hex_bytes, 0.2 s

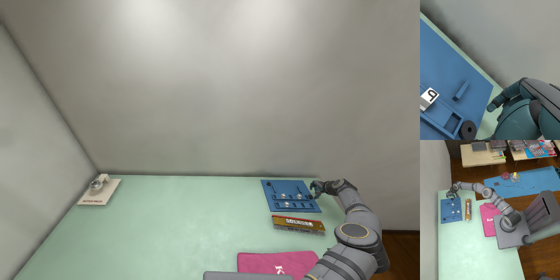R 574 725 505, 0 100 1, 15 -1 99, 30, tips 13 10 105, 12 68 105, 6 36 62. Base. Camera 1577, 0 58 81, 100 0 0

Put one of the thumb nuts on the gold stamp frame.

8057F681080E8008079EA800800800800800800800800800800800800
